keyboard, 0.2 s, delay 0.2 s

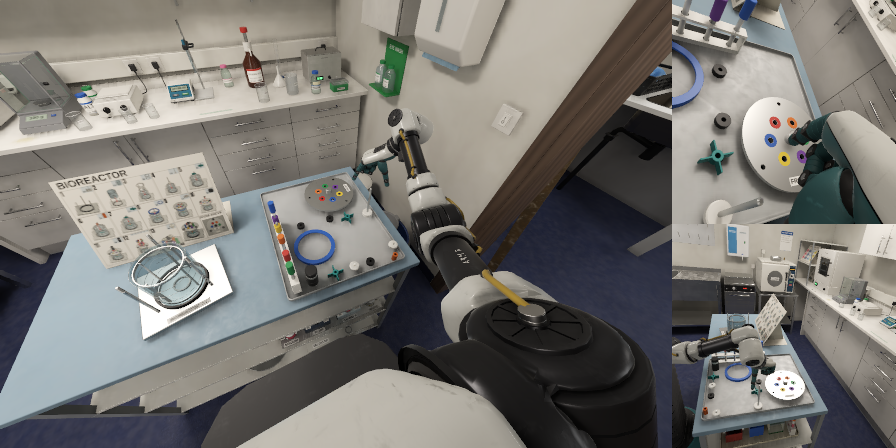R 120 506 622, 0 100 0, -96 0 28, 71, tips 15 -12 123, 15 105 124, 6 44 74, -10 40 66, -21 39 59. Base. Head -25 50. Camera 688, 0 77 64, 100 0 0

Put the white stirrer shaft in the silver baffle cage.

> d1 x29 thumb 0 4 0 index 0 -6 0
